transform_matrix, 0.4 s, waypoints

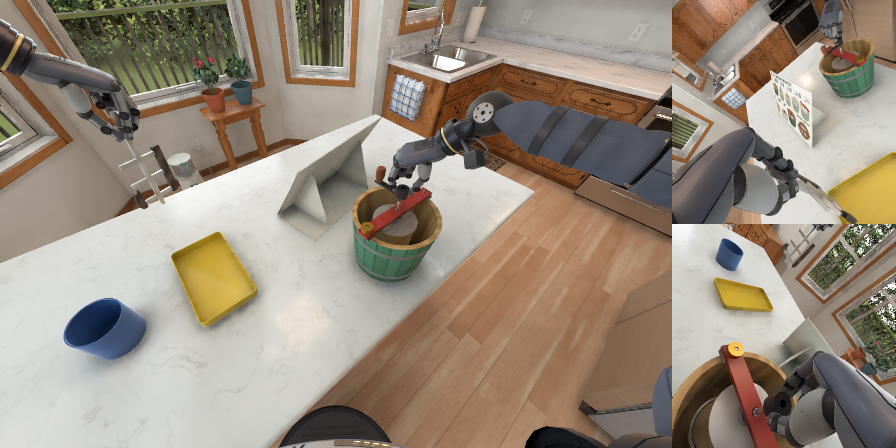R 585 -182 278, 8 0 -100, 31 95 3, 11, tips 16 29 124, 16 65 125, 6 45 63, -10 43 56, -22 42 51. L 595 391 428, 0 0 -100, -60 80 0, 0, tips 18 -38 124, 25 -52 126, 6 -54 125, -10 -43 56, -22 -42 51. Base. Head -2 48. Camera 129 -3 664, 67 -2 -74, -4 -100 0
right matrix: -0.948 0.308 0.082 0.585 0.309 0.951 0.000 -0.182 -0.077 0.026 -0.997 0.278; gripper: 0.011; thumb: 0.016 0.029 0.124; index: 0.016 0.065 0.125; middle: 0.006 0.045 0.063; ring: -0.010 0.043 0.056; little: -0.022 0.042 0.051
left matrix: -0.796 -0.605 0.000 0.595 -0.605 0.796 -0.001 0.391 0.001 -0.001 -1.000 0.428; gripper: 0.000; thumb: 0.018 -0.038 0.124; index: 0.025 -0.052 0.126; middle: 0.006 -0.054 0.125; ring: -0.010 -0.043 0.056; little: -0.022 -0.042 0.051
base: 0.000 0.000 0.000
head: -0.037 0.837

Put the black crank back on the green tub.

right matrix: -0.947 0.308 0.090 0.585 0.309 0.951 0.000 -0.182 -0.086 0.028 -0.996 0.259; gripper: 0.000; thumb: 0.018 0.048 0.119; index: 0.018 0.046 0.119; little: -0.022 0.042 0.050
left matrix: -0.796 -0.605 0.000 0.595 -0.605 0.796 -0.001 0.391 0.001 0.000 -1.000 0.428; thumb: 0.015 -0.049 0.120; index: 0.023 -0.046 0.124; middle: 0.005 -0.045 0.120; ring: -0.011 -0.042 0.056; little: -0.022 -0.042 0.050
